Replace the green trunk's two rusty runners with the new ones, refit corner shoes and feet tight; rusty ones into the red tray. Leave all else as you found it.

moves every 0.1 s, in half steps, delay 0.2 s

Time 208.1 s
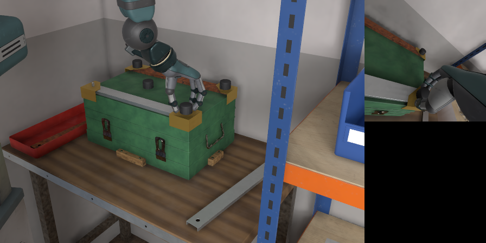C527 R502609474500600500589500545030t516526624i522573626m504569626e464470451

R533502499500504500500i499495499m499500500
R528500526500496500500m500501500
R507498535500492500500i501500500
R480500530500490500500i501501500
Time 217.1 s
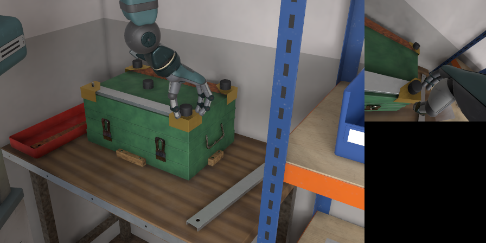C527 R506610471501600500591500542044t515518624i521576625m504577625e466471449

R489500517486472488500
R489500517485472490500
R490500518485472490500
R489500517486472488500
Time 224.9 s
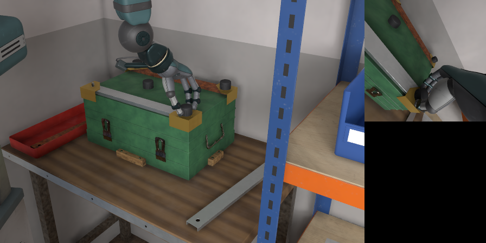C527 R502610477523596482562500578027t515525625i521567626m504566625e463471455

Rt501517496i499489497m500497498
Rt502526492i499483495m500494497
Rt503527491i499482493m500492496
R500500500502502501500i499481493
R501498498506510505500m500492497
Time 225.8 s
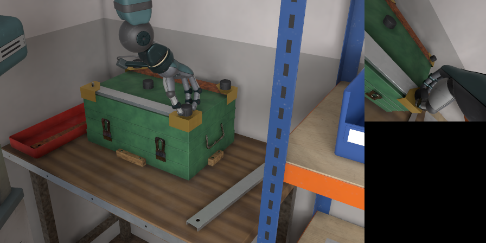C527 R502610477518597486569498572023t513527624i522563625m504565625e463471454

R504498495518528510500
R504498495518528510500t508526492i497483494m501491497
R504498495518528510500
R504498495518528510500t511526492
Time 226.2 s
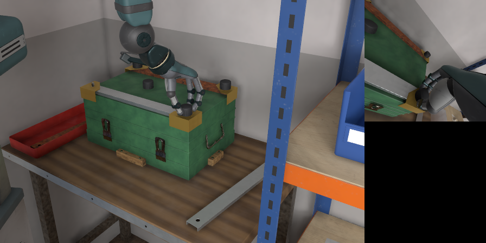C527 R502610477509600496582495557022t510527624i523563625m503565625e464472453

R505498494518528510500
R504498493518528510500t514526492
R504498493518528510500
R502498494518528510500t515526491
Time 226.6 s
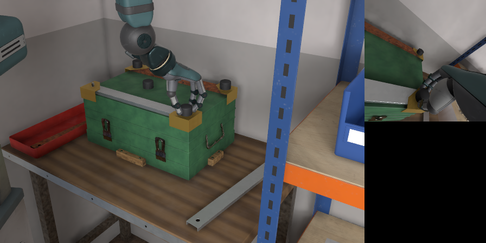C527 R502610477502600508592495539022t508527624i522563626m504565625e465472452

R502498494518528510500
R502498494516526509500t517526491i498482493
R502498494515522507500
R501498496509514505500t518526491
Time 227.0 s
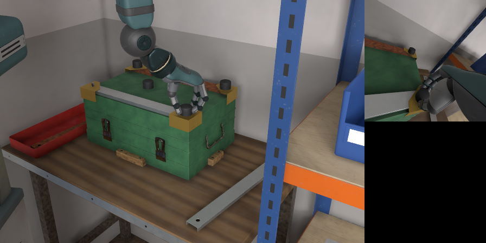C527 R502610477497598520598498521021t507528623i522563626m504565625e466472451

hold
Rt520526491
hold
R500498497500500500500t515520494i499486495m500493497
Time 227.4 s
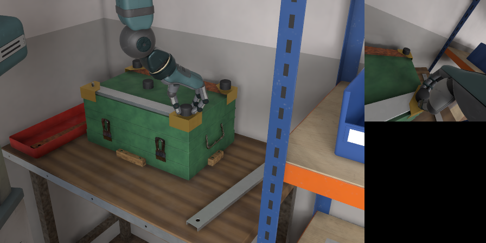C527 R503610477496597525599500514021t508528623i521563626m504565625e466472451

R500498500494490495500t505507499i500495499m500498499
R499498502486480491500t499499500i500501500m500501500
R499498502482474490500t499497500i500503500m500503501
R500498503479470490500t500495499i499505499m500505500
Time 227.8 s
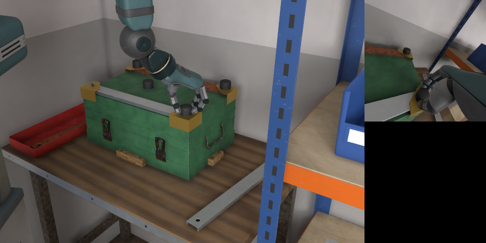C527 R503610477497597522598498518023t508527624i522564626m504565625e466472451

R500500503478468489500t504493500i499509499m500509500
R497500503478468489500t506496501i500507500m500505500
R497500503481470489500i500503500
R497500503481470489500t503500500
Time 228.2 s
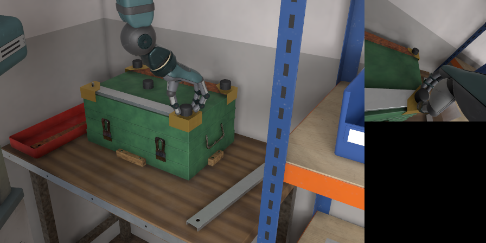C527 R503610477502600507592495540036t510521623i521572625m504572625e465472452

R497500503481470489500t502501500
R496500505479468488500
R496500505479468488500
R496500502481470489500
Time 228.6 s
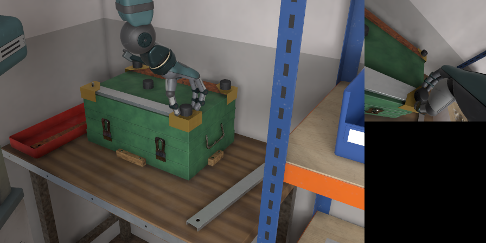C527 R502610477510599494580495559038t514520624i521573625m504573625e464471453

R497500500482472490500
R499502502484476491500
R499500502491486495500
R499500502
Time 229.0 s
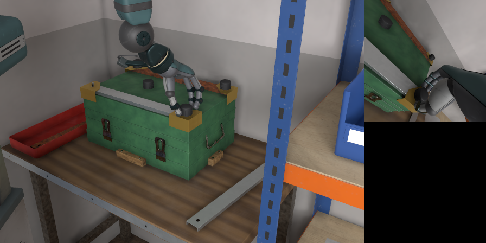C527 R502610477521596483566499575037t515521624i521573625m504573625e463471455

hold
Rt501504500i500495500m500495500
hold
Rt500504500i500495500m500495500
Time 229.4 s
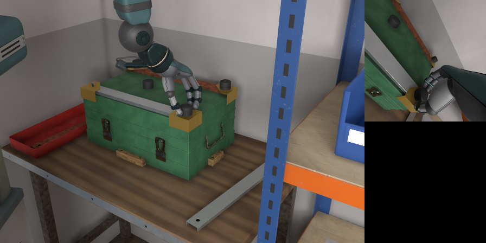C527 R502610477523596482563500578035t515522624i521572625m504572625e463471455

Rt500499500i500495500m500495500
Ri500495500m500495500
Ri501500500m500495500
Rt501506499i500497499m500499499
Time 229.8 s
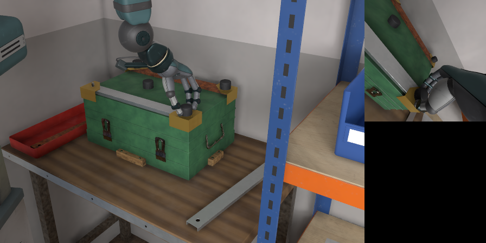C527 R502610477523596482563500578028t515523624i521566626m504566625e463471455

Rt501516496i499491497m500497498
Rt502519495i499489496m500495497
Rt501517496
Ri500489497m501494498
R501498498507510504500
R501498498512520507500
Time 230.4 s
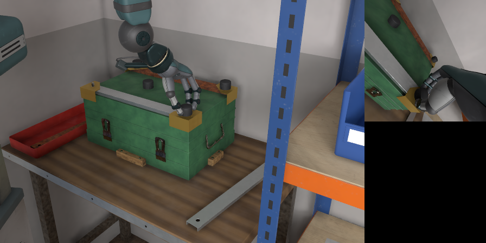C527 R502610477522596482563500578024t515526624i521565625m504565625e463471455

R503498500516526509500m500494498
R504498498518526510500
R503498497518528510500
R504498495518528510500t505519495i499488497m500493498
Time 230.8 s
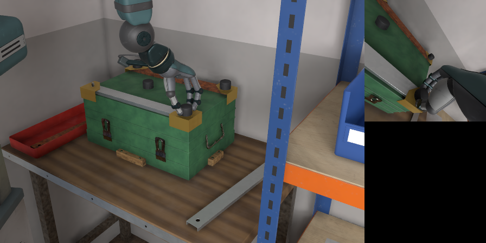C527 R502610477514598489574497567024t513526624i522564625m504565625e464471454

R504498495518528510500t507522494i498487496m500492497
R504498495518526510500t508524493i498486495m500491497
R502498494518528510500
R504498493518528510500t510524493
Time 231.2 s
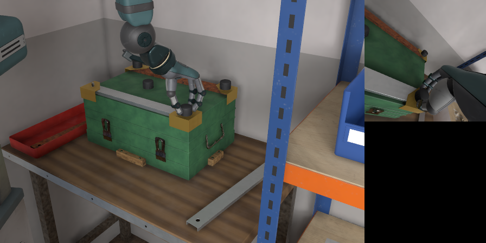C527 R502610477506600500586495551023t510526623i522563625m504565625e464471453

R504498493518528510500t512524493
R504498493518528510500
R505498491518528510500t514523493
R503498490518528510500
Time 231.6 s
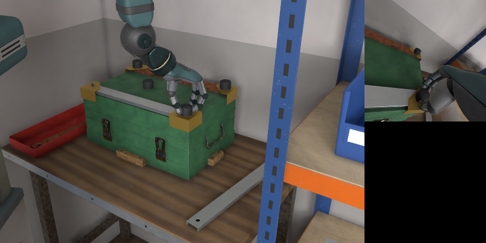C527 R502610478500599512594496533022t508527623i522562625m504566625e465472452

R503498490518528507500t516524492
R503498490515524507500
R502498491509516505500
Rt517523492i498486494
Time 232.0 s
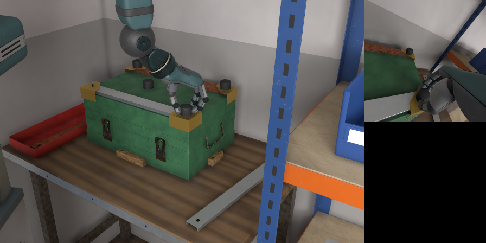C527 R502610477497597524599499516022t508528623i522563625m504566625e466472451

hold
hold
Rt509512498i499492498m500495499
Rt499500500i500500501m500499500
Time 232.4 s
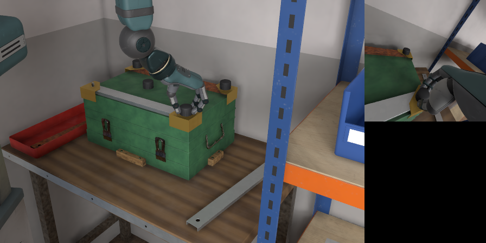C527 R502610477497597525599500514022t510528623i522564625m504565625e466473451

Rt499498500i500502500m500502500
Rt500497500i500504500m500504500
Rt502491500i500511500m500511500
Rt505490500i499511500
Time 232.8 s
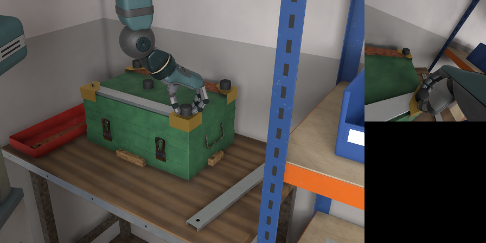C527 R503610477497597526599500513027t509525624i522567625m504567625e466472451

Rt505493501i499507500
Rt504498501i499502500
R500486500
R500466500500500500500t501501500
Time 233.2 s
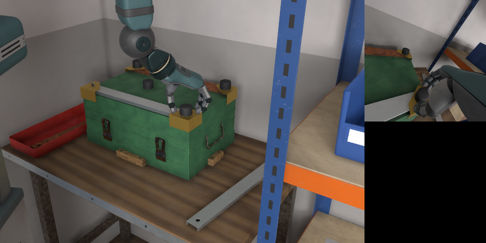C527 R503609477497597526599500513046t514516624i521577626m504577625e466472451

R495454509500496500500
R486454522497490500500t500501500
R477468546494480498500
R467486567491470498500
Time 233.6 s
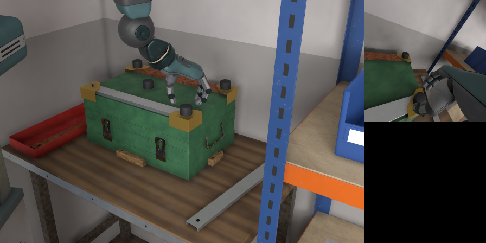C527 R502601479496597525599500516045t515517624i521577626m504577625e461465450

R460496579490464497500
R457500582488464495500
R457500582491464495500
R455500582491464495500
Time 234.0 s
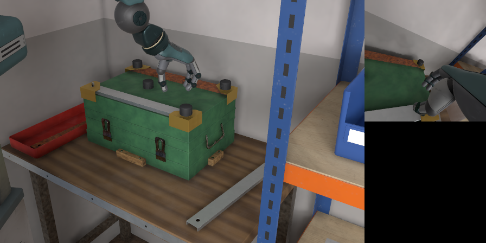C527 R494600493494598516592499539045t515517624i521577626m504577625e455463457

R455500585491464495500
R455500585490464494500
R455500585491464492500
R452498585492464494500
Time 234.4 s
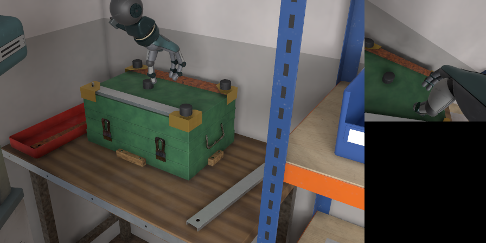C527 R485600509495600507579499561044t515517624i521577626m504577625e448464466

R453504581492466494500
R457510573492470494500
R470522551495480496500
R487530525
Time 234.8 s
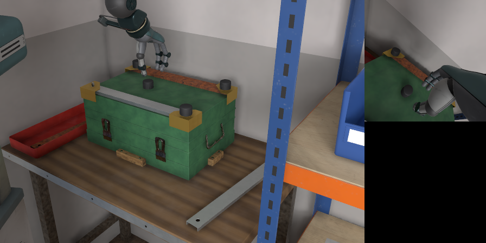C527 R477601525499600500562500579044t515517624i521577626m504577625e442466474

R495526506
hold
R497502500501500498500
hold
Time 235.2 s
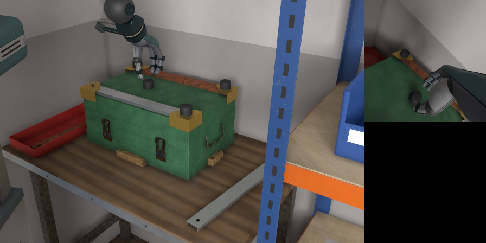C527 R475605528500600500559500581044t515517625i521577626m504577625e442471477

R500500500
hold
hold
R502514501
R503530503
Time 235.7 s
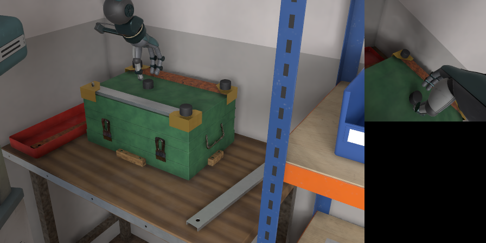C527 R475605528500600500559500581044t515517624i521577626m504577625e442471477

R503536503
R502530501
R498518499500500500500
hold
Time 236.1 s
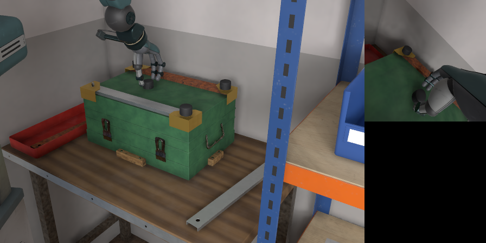C527 R475612528500600500559500581044t515517625i521577626m504577625e444476479

R500500500
Rt500505500i500494500m500495500
hold
Rt500505500i500494500m500495500
Rt500504500i500494500m500495500
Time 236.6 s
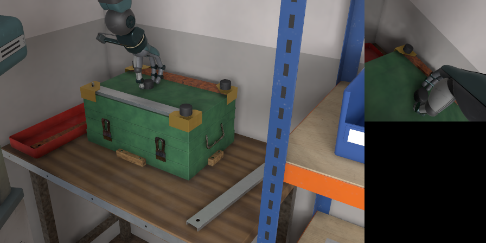C527 R475612528500600500559500581040t515520625i521574626m504574625e444477480

Rt500504500i500494500m500495500
Rt500505500i500493500m500495500
Rt500505500i500493500m500495500
Rt500500499i500499500m500495500
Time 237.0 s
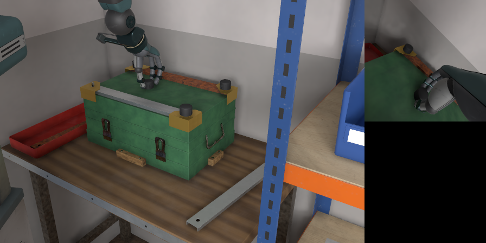C527 R475612528500600500559500581028t515524625i521567626m504568625e444477480

Ri500500499m500495500
Ri500500499m500494500
Rt500504500i500495499m500500499
Rt501509499i500492499m501500499
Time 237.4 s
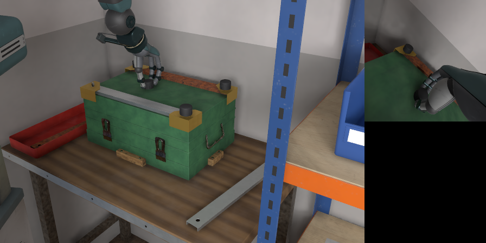C527 R475612528500600500559500581026t515523624i521566626m504563626e444477480

hold
Rm500498499
hold
Ri499494498
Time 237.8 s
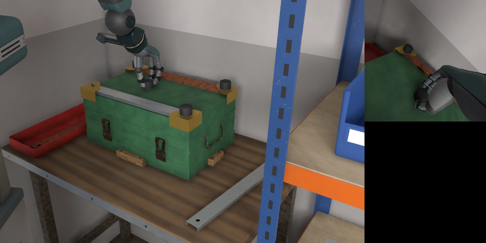C527 R475612528500600500559500581024t515524624i522564626m504563625e444477480

hold
R500498500
R500482500
R500466500
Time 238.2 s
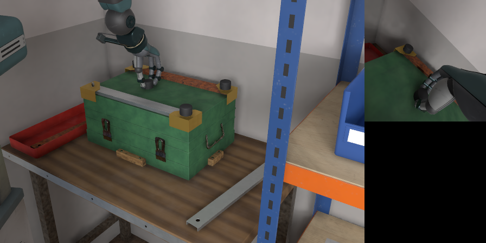C527 R475612528500600500559500581024t515524625i521564626m504562625e444476480

R496456499
R484458497500498500500
R455470494500492500500
R427484491500488500500
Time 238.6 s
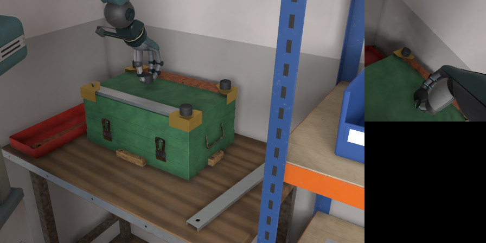C527 R474606528500600500559500581024t515524625i521564626m504562625e442470477

R405496488500484500500t500509498i500493498
R395502485499480502500
R392504485499480502500
R397506486499480502500t501510498
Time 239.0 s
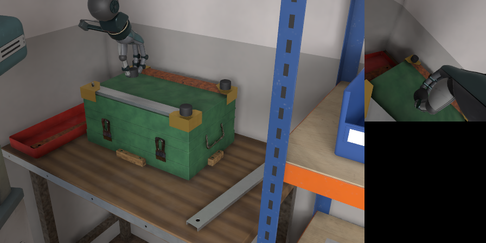C527 R459603526500600500551500586024t515524624i521564626m504562625e434465478

R417504490500482500500t502511498i499492498
R441502495500488500500
R469500497
R487500500t501510498
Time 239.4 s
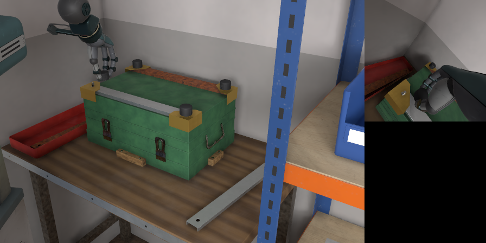C527 R441603523501600500539500592024t514524624i522564626m504563625e426464481

hold
R499500502500500500500
hold
hold
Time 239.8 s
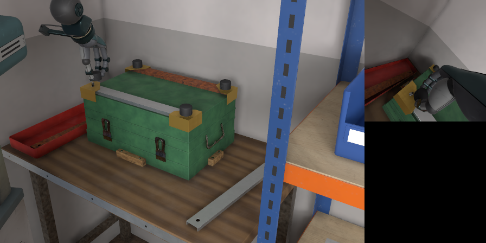C527 R438604523500600500537500593024t515525624i521564626m504563625e425464481

hold
R489506507500496500500
R481510513500494500500
R483512511
R489508507500498500500
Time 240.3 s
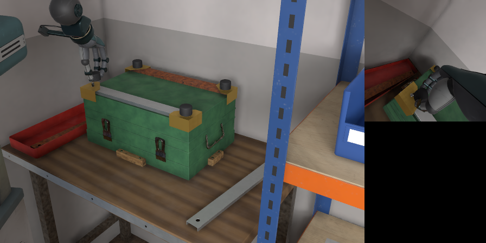C527 R436605524500600500535500594024t515525624i521564626m504563625e424465482

R496504502
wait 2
R500502500
hold
R500502500
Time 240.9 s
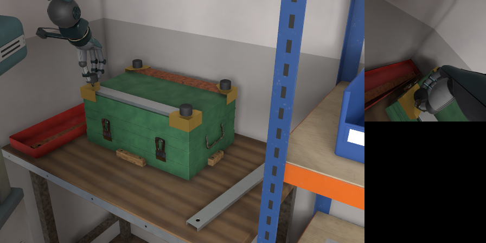C527 R435606525500600500534500594024t515525624i521564626m504563625e424466484

R500502500
R500504500
R500504500
hold
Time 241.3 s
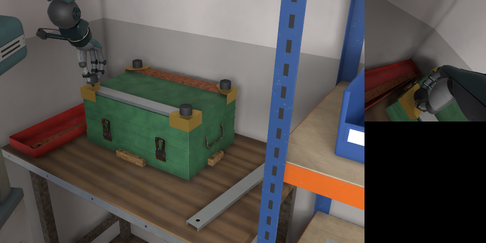C527 R435606525500600500534500594024t515525624i521564626m504563625e424467484

R500502500
hold
hold
hold
